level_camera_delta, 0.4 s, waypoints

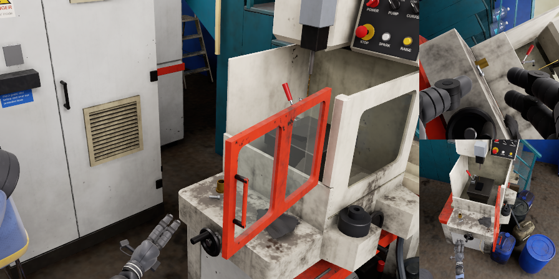R -121 862 1095, 46 -13 88, 37 -87 -33, 40, tips 0 -32 176, 15 30 178, -15 30 178. Camera 1756, 0 45 89, 100 -1 0

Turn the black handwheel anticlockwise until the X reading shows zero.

R524581464496547520501t500500500i500500500m500500500
